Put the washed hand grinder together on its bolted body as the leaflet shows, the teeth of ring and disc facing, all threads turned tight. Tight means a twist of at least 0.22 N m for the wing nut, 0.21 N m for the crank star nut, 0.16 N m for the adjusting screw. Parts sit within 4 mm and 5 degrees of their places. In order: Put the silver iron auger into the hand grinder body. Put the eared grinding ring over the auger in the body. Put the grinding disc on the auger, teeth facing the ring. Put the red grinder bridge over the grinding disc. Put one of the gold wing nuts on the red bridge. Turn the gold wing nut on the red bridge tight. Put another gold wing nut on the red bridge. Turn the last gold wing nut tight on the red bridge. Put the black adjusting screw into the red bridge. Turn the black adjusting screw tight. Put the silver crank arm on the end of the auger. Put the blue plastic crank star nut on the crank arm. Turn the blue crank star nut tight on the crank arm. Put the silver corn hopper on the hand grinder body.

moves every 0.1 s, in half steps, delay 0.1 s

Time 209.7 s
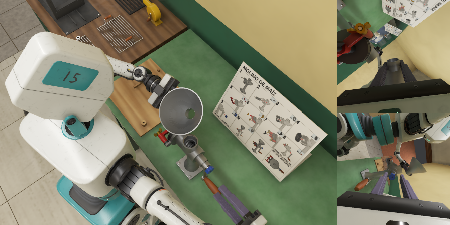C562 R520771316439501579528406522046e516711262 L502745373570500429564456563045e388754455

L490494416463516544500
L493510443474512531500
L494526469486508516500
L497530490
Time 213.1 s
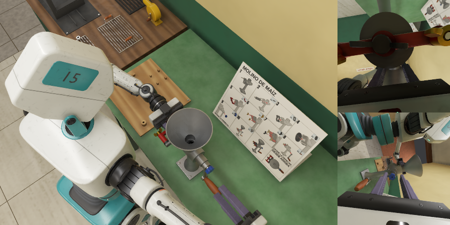C562 R520771316439501579528406522046e516711262 L500757355561500421579500561051e395759449

hold
L500500500500500500504
hold
L500496500500500500504
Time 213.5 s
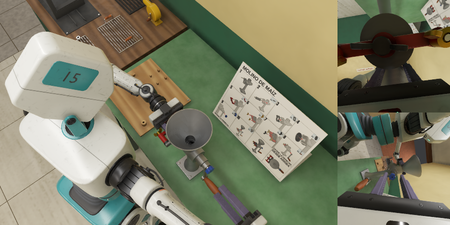C562 R520771316439501579528407522046e516711262 L500757355561500421579500561060e395759449

hold
L500496500498500500504
hold
L500498500498500500497
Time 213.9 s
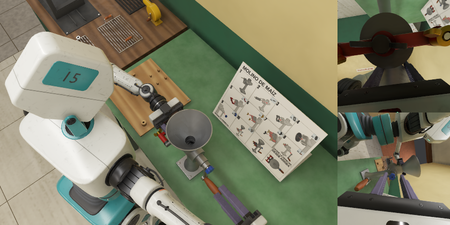C562 R520771316439500579528406522046e516711262 L500757355561501421579500561069e396758449

hold
hold
L500496500500500498509
hold
hold
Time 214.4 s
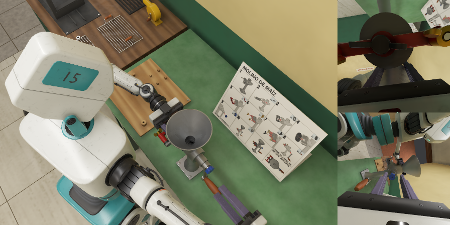C562 R520771316439501579528406522046e516711262 L500756355561500421579500561068e396759449

L500498500500500500504
hold
L498498500498500500504
hold
